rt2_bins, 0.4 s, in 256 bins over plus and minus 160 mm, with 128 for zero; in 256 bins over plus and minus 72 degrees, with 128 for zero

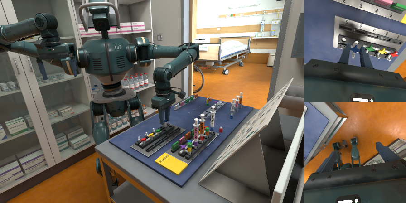R 361 -208 312, 0 0 -100, 0 -100 0, 110. L 494 207 83, 0 0 -100, 56 -83 0, 27. Base. Camera 1189 12 465, -91 19 -37, 23 97 -7

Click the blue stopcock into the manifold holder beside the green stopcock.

0 128 128 128 128 128 128 0 129 125 123 128 128 125 255 128 128 128
